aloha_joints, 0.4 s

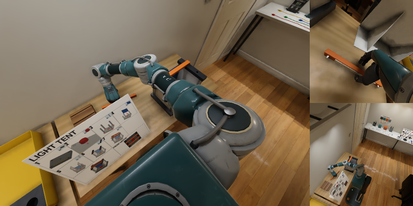R joints 70 11 -95 44 108 -96 -137, 529 -52 32, 0 0 -100, -98 19 0, 40, tips 15 19 125, 23 74 125, 6 74 125, -10 40 66, -22 39 60. Torso joints 740. Base. Head -37 62. Camera 106 -41 662, 37 -28 -89, -60 -80 0
[1.219, 0.198, -1.662, 0.775, 1.883, -1.681, -2.395, 0.42, 0.015, 0.019, 0.125, 0.023, 0.074, 0.125, 0.006, 0.074, 0.125, -0.010, 0.040, 0.066, -0.022, 0.039, 0.060, 0.740, 0.000, 0.000, 0.000, -0.650, 1.090]

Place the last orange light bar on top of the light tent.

[1.200, 0.177, -1.663, 0.729, 1.870, -1.672, -2.423, 0.43, 0.015, 0.019, 0.125, 0.023, 0.074, 0.125, 0.006, 0.074, 0.125, -0.010, 0.040, 0.065, -0.021, 0.039, 0.060, 0.740, 0.000, 0.000, 0.000, -0.649, 1.090]
